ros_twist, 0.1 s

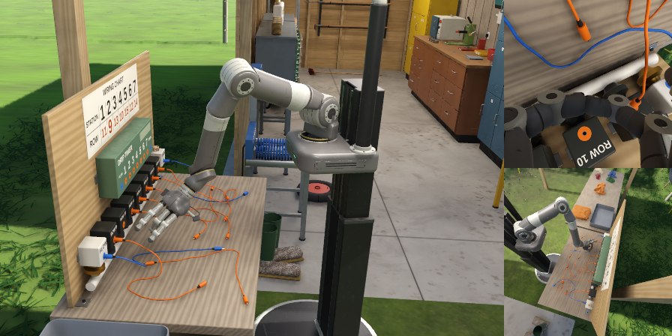R 682 135 106, 67 28 -69, 18 84 51, 0, tips 0 -13 159, 30 93 177, 0 4 158, -30 93 177. Base. Camera 589 1739 1005, -15 -91 -38, -99 15 3

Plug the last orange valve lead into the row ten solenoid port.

twist: {linear: {x: -0.006, y: 0.011, z: -0.011}, angular: {x: -0.13, y: 0.03, z: 0.09}}
gripper: {position: 0.000}
thumb: {thumb_x: 0.000, thumb_y: -0.050, thumb_z: 0.030}
index: {index_x: 0.000, index_y: 0.064, index_z: -0.017}
middle: {middle_x: 0.000, middle_y: 0.060, middle_z: 0.050}
ring: {ring_x: 0.000, ring_y: 0.054, ring_z: -0.017}
cmd_vel: {linear: {x: 0.000, y: 0.000}, angular: {z: 0.00}}
